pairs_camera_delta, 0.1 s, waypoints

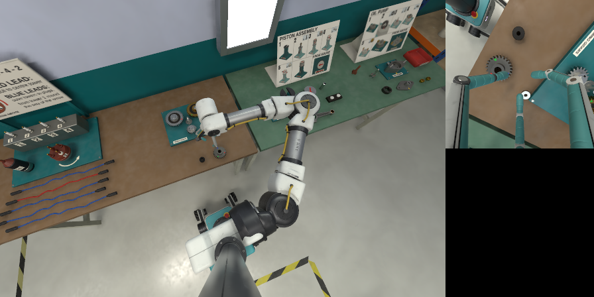R -63 -46 938, -1 35 94, -43 -85 31, 52, tips 0 -32 199, 28 16 199, -28 16 199. Base. Camera 959, 0 -36 -93

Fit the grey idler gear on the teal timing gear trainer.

position x=+41 y=+39 z=+4 rotation rx=-0.5 ry=+8.9 rz=+23.3 grip=-1 index index_x=+0 index_y=+0 index_z=+0 middle middle_x=+0 middle_y=+0 middle_z=+0 | base forward=-1 left=+0 turn_left=+0.0
